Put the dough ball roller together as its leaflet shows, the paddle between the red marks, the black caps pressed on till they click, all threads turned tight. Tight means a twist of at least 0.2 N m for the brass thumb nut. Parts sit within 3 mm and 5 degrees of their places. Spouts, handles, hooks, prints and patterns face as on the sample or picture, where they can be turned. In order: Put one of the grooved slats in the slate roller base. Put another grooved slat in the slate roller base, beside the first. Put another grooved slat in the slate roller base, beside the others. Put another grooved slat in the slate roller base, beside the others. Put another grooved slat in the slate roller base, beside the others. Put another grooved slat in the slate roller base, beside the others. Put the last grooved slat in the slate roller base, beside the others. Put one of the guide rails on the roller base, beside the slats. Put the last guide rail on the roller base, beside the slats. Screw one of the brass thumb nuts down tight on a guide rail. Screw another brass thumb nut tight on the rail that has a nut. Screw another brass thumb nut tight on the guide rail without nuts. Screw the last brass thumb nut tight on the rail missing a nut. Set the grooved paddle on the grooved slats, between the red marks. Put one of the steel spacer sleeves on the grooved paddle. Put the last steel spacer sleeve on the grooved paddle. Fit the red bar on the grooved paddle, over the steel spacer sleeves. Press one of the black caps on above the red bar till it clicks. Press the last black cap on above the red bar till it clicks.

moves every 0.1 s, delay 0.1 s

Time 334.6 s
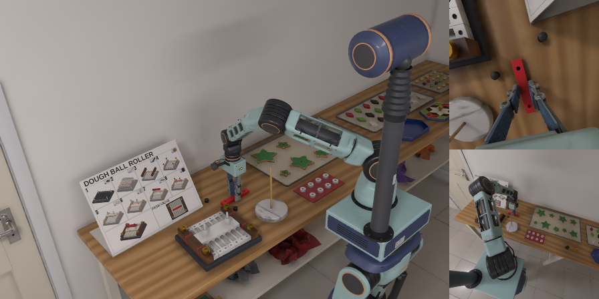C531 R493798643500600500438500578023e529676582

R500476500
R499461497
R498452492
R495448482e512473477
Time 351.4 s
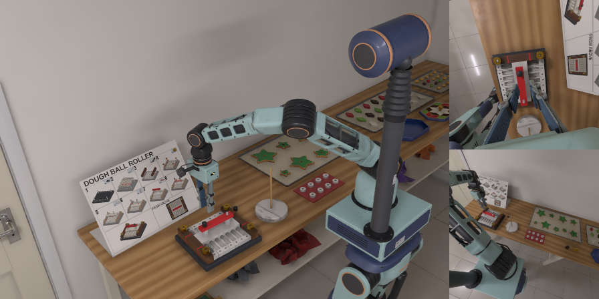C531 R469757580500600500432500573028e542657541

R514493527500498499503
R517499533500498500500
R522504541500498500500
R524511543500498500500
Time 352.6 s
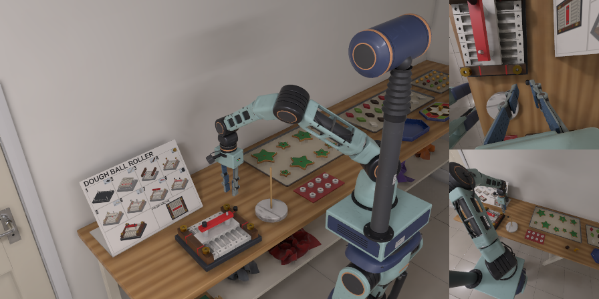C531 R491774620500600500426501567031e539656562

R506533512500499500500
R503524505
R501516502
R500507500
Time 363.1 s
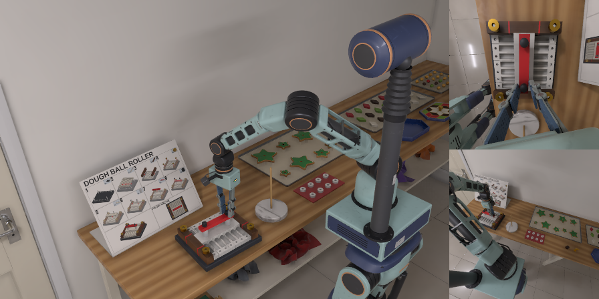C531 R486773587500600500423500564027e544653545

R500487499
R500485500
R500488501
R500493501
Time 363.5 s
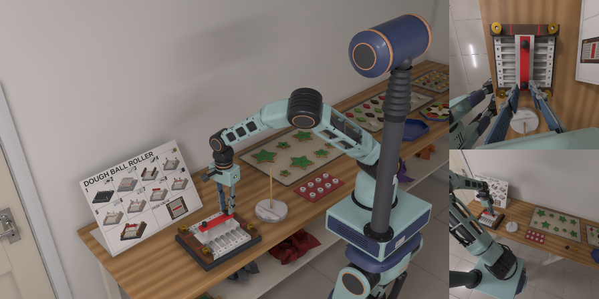C531 R486768587500600500423500564028e546651544

R500497500
hold
hold
R500500500499500500473
hold
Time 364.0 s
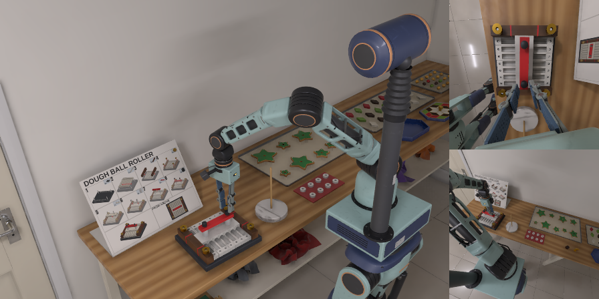C531 R486767587500600500423500564028e547650544

hold
hold
hold
hold
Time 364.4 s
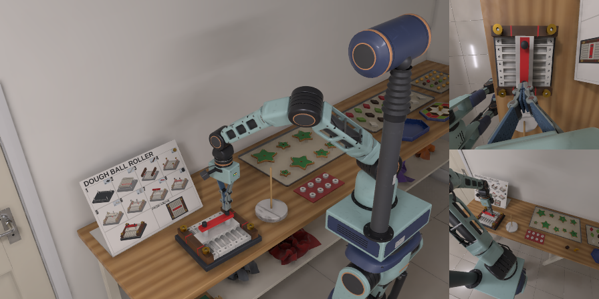C531 R486767587500600500423501564000e547650545

hold
hold
R500505500
R500509500
R500510500
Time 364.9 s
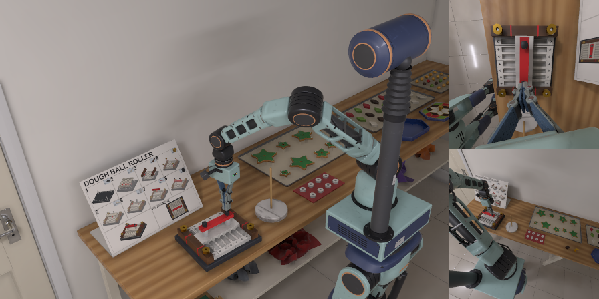C531 R486767587500600500423500564000e547650545

R500508500
R500509500
R500512500
R500515500
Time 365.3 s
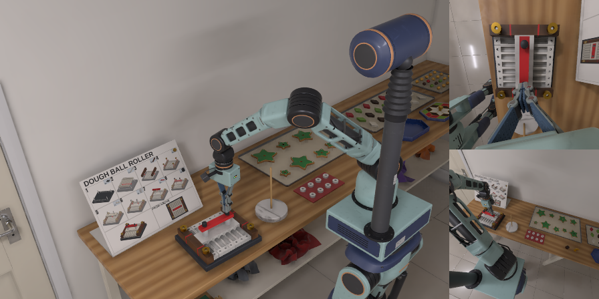C531 R486769587500600499423500564000e546651545

R500517500
R500517500
hold
hold
R500510500
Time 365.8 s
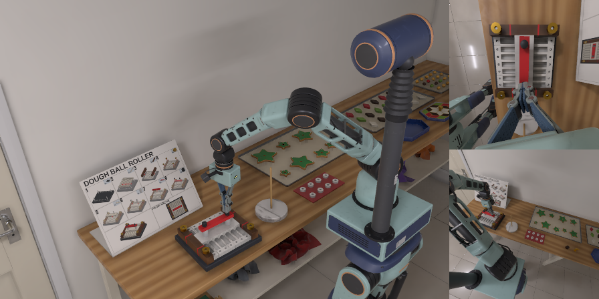C531 R486769587499600499423500564000e545651546

R500503500e500502495
R500498500
R500494500
R500493500
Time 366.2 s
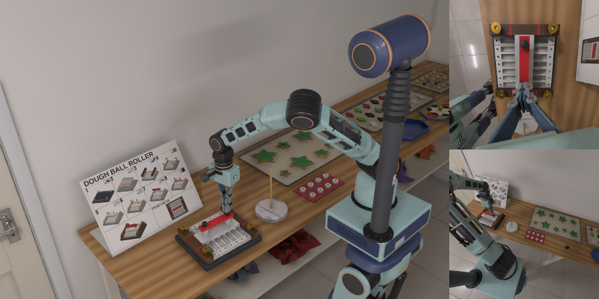C531 R486769587500600500423501564000e546652544

hold
hold
hold
R500500500500500500530
hold
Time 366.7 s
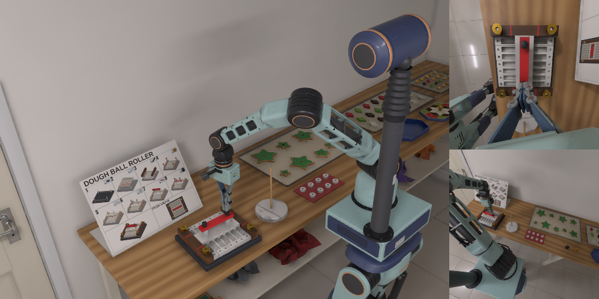C531 R486767587500600500423500564000e546651544

hold
hold
hold
hold
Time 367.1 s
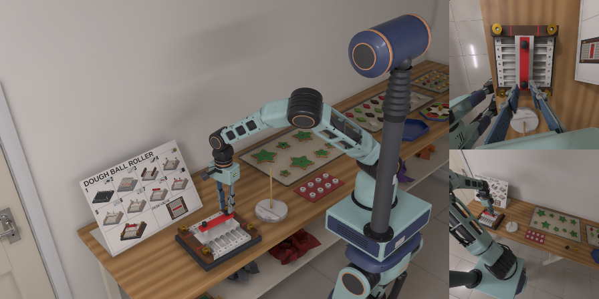C531 R486767587500600500423500564030e546651544

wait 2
R500505500
R500509500
R500510500
R500508500
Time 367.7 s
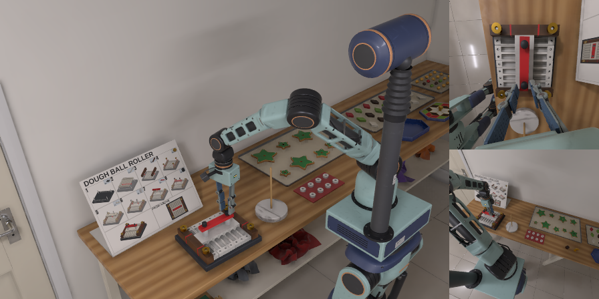C531 R486769587500600500423501564030e546652544

R500505500
hold
hold
hold
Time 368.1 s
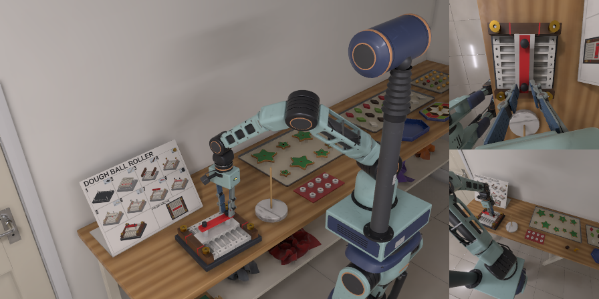C531 R486772587500600500423501564030e545653545

R500499500500500500477
hold
R500500500
hold
hold
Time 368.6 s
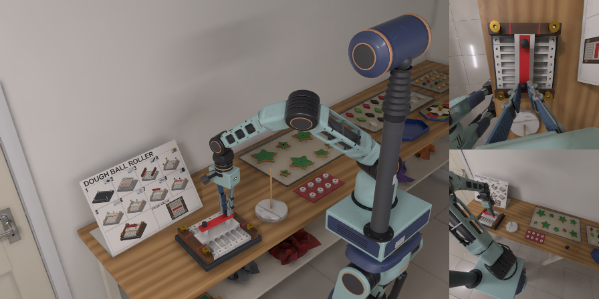C531 R486771587500600500423501564017e545652545

hold
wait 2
R500498500
R500495500
hold
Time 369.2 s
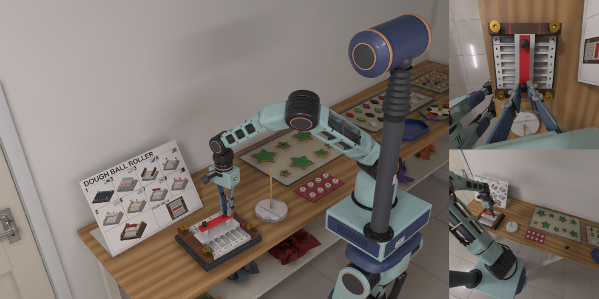C531 R486771587500600499423501564017e545652545

hold
hold
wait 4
R500503500
R500506500
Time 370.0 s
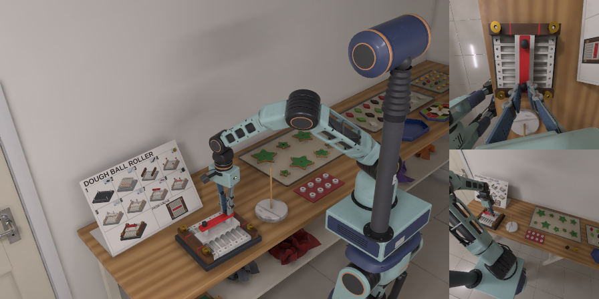C531 R486770587501600500423501564017e545652544

hold
hold
R500503500501500500510
hold
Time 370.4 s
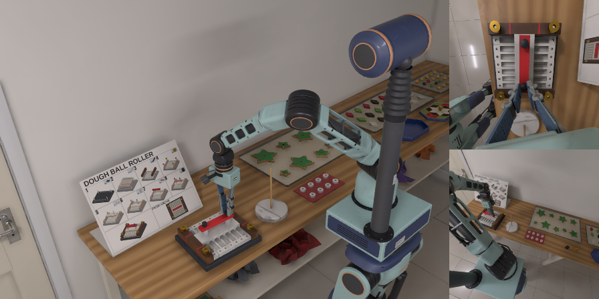C531 R486771587500600499423500564017e545652545

R500502500
hold
hold
hold
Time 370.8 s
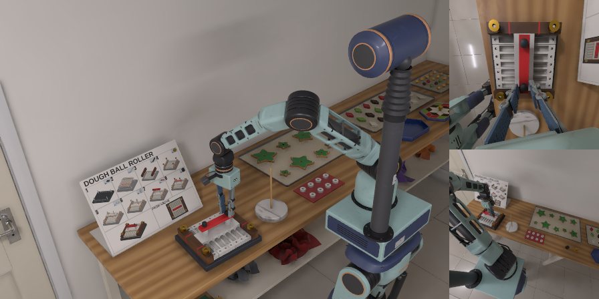C531 R486772587500600500423500564027e545653544

hold
R500489500
R502477500500500500512
R508467499
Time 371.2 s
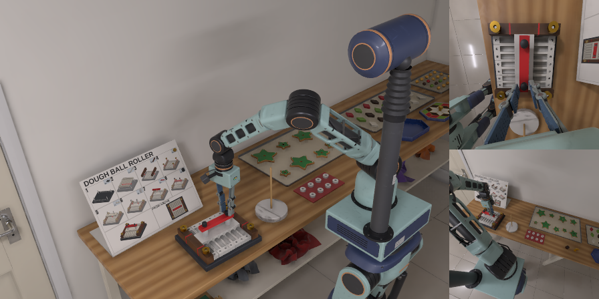C531 R486769587500600500423500564027e545652544

R515463497500500500527
R521458496
R525458495500500499517
R523463495e532479499
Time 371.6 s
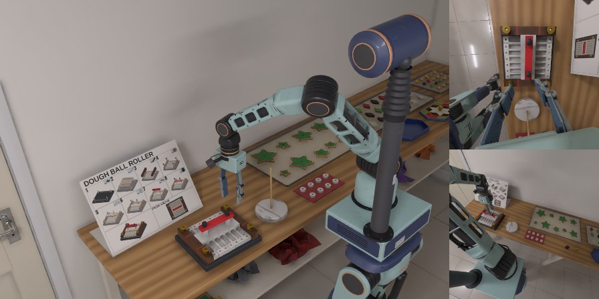C531 R493752586499600500423499564057e556642544

R519471496499500499509e526484500
R513480498
R509486499
R504494499
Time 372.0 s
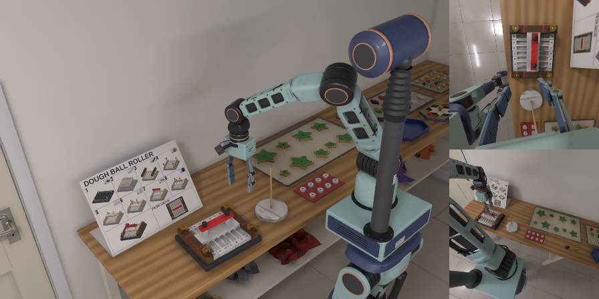C531 R500741584500600500423500564070e569634544

hold
hold
hold
hold
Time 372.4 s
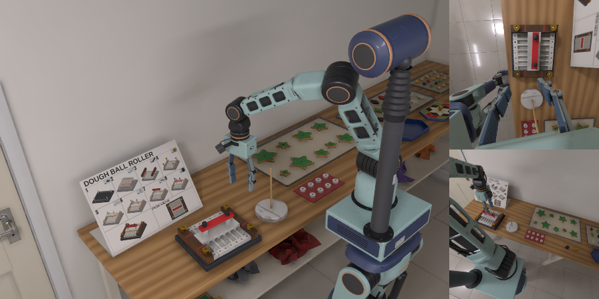C531 R501740584500600500423500564070e570633545

hold
hold
hold
hold
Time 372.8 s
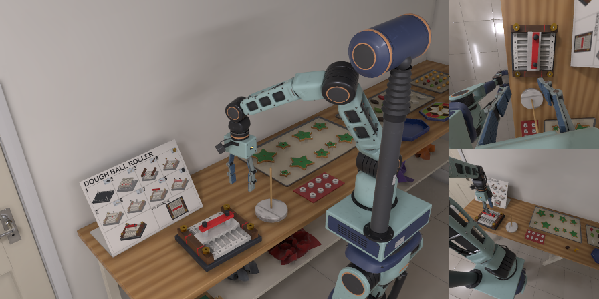C531 R501740584500600500423500564070e570633545

hold
hold
hold
hold
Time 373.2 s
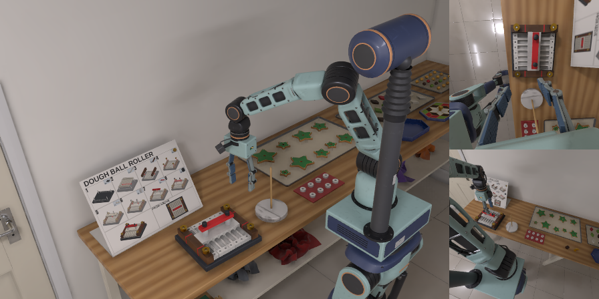C531 R501740584500600500423500564070e570633545

done
